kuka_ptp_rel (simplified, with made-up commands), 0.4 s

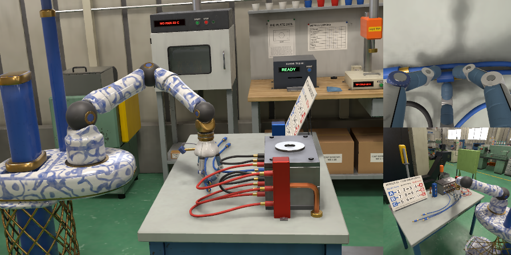R joints -50 70 -72 109 75 68 -116, 502 4 860, -1 -1 -100, 44 90 -1, 21, tips 0 -19 145, 16 9 145, -16 9 145. Torso joints 564. Base. Camera 535 -1761 1525, -4 97 -26, 100 3 -6

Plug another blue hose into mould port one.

GRIP(46.0)
SET_thumb({thumb_x 0.0, thumb_y -7.5, thumb_z 0.6})
SET_index({index_x 3.8, index_y 1.9, index_z 1.1})
SET_middle({middle_x -2.4, middle_y 2.4, middle_z 0.0})
